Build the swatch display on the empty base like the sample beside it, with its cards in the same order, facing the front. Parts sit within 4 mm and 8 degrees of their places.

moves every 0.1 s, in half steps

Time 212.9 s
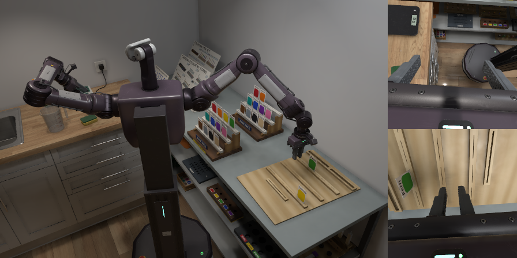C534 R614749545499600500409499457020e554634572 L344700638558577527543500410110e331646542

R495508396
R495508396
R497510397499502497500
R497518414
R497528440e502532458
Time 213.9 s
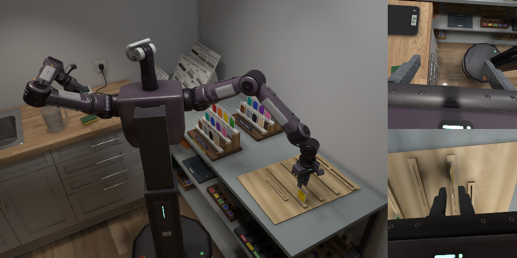C534 R612761512500600500409500458020e555647551 L344700638558577527543500410110e331646542

hold
hold
R499498502
hold
R498498503
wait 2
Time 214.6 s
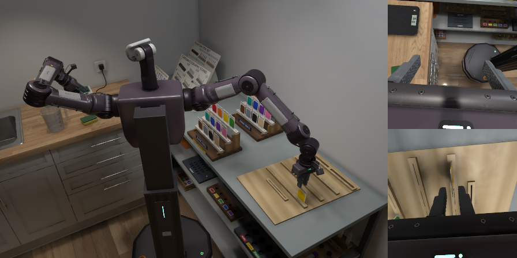C534 R612760513500600500409500458020e555647551 L344700638558577527543500410110e331646542

hold
R499516502
R499532502e503520485
R500536500e502524479
R500532500e501522481
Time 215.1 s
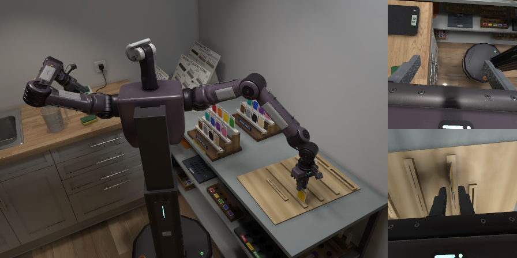C534 R612767513500600500409500459020e555651548 L344700638558577527543500410110e331646542

R498520499
hold
hold
R499498502500502500480
hold
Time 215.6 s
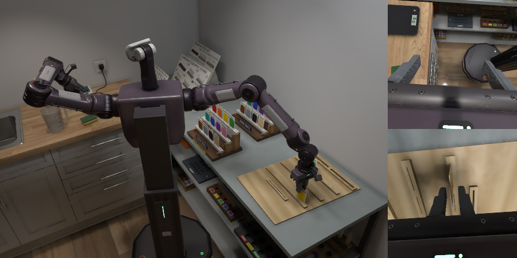C534 R612769513500600500409500459020e556652547 L344700638558577527543500410110e331646542

R499498502500500500500
hold
hold
hold
R500496500
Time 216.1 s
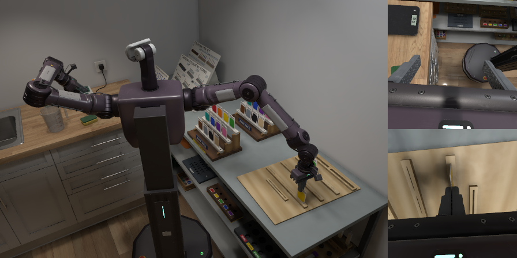C534 R612769513500600500409500459000e556652547 L344700638558577527543500410110e331646542

R500478500
R500458507
R506454538
R513464574
R518476596499498502500
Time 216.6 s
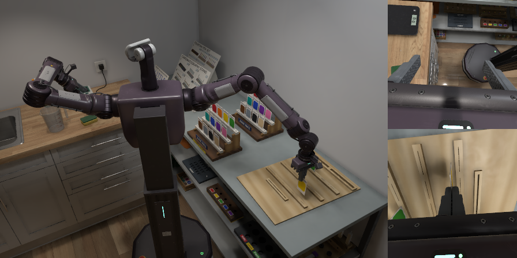C534 R614759524500600500409500459000e554645552 L344700637558577527543500410110e331646542

R521486605
R522490608
R521488605
R520488604500498500500
R520488604
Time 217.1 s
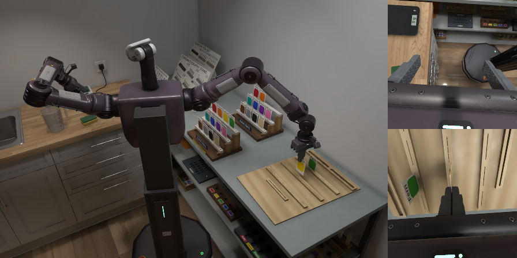C534 R620756553499600499409499458000e556640563 L344700638558577527543500410110e331646542

R518486606501498503500
R516486606
R511484606
R507482605
R502480605500498500500
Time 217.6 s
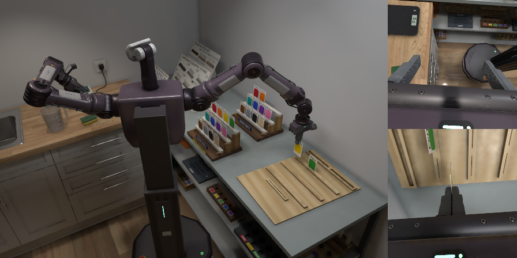C534 R624752583498600499410498457000e558638574 L345700638558577527543500410110e331646542

R497478606499498502500
R491476604
R487474602
R483472602502498501500e494490542
R478470601e495490544
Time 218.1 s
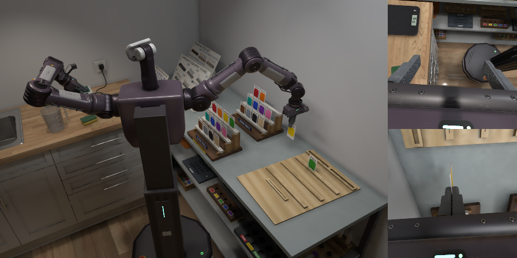C534 R620745613497600498411496455000e558637585 L344700638558577527543500410110e331646542

R475468599500498500500
R473468598
R473468598
R475470599501498503500
R475470599
